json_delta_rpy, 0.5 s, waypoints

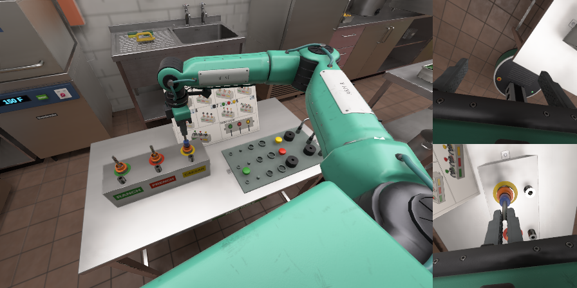R 573 -134 221, 0 -1 -100, -100 9 0, 8. L 449 393 275, 0 0 -100, 26 -97 0, 110. Base. Head -27 48. Camera 125 -34 650, 59 -30 -75, -46 -89 0

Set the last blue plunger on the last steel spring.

{"right": {"position": {"x": -0.5, "y": -0.6, "z": -41.2}, "rotation": {"roll": 0.6, "pitch": -0.5, "yaw": 0.5}, "grip": 0.05}, "left": {"position": {"x": -0.1, "y": 0.3, "z": 0.0}}, "base": {"forward": 0.2, "left": 0.6, "turn_left": 0.0}, "head": {"pan": 0.1, "tilt": 0.0}}
